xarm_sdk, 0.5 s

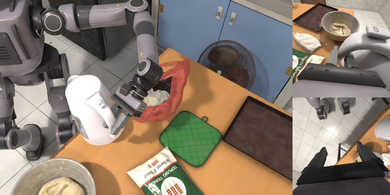R 336 67 292, 0 0 -100, 0 100 0, 94. L 460 430 184, 53 -62 -57, -78 -63 -5, 24. Camera 885 479 915, -58 8 -81, 11 99 1
right.set_servo_cartesian([335.5, 66.7, 291.9, -179.9, -0.1, -180.0])
right.set_gripper_position(850)
left.set_servo_cartesian([459.9, 429.5, 183.6, -175.3, -54.9, -55.1])
left.set_gripper_position(215)

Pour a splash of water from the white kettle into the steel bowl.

right.set_servo_cartesian([335.0, 65.9, 292.0, -180.0, 0.0, -180.0])
left.set_servo_cartesian([456.0, 427.2, 277.4, -179.2, -55.8, -51.8])
left.set_gripper_position(122)
